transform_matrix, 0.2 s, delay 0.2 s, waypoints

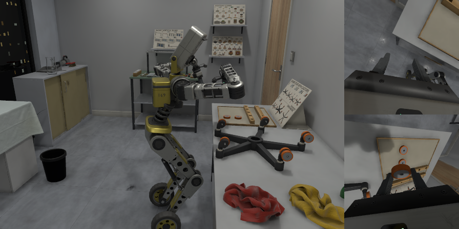R 388 -21 215, 28 40 -87, -8 92 39, 49. L 316 468 181, 37 0 -93, 0 -100 0, 62. Base. Camera -201 -1703 634, 12 94 -31, 99 -12 0
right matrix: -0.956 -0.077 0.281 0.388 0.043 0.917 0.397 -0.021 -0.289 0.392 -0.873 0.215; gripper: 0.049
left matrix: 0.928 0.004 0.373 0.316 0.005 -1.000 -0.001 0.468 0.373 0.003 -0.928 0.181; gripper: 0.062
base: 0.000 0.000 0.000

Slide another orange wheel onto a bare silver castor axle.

right matrix: -0.912 0.358 0.202 0.347 0.408 0.731 0.547 -0.188 0.049 0.581 -0.812 0.215; gripper: 0.039
left matrix: 0.928 0.004 0.373 0.316 0.004 -1.000 0.000 0.467 0.373 0.001 -0.928 0.182
base: 0.000 0.000 0.001
